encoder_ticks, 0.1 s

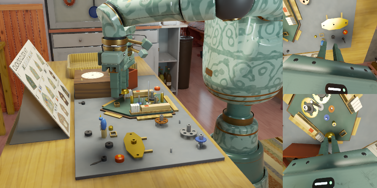R joints 90 14 -104 84 -119 89 -105, 476 -37 93, 0 0 -100, 50 86 0, 11. L joints 101 39 -105 82 125 -96 50, 545 250 179, 1 0 -100, 36 93 1, 22. Torso joints 387. Base. Camera 641 1027 475, -20 -91 -36, -98 21 -1
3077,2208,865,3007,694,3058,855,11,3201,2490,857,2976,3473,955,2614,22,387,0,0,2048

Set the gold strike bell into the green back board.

3069,2207,862,3003,691,3051,857,0,3201,2490,857,2976,3473,955,2614,22,387,0,0,2048
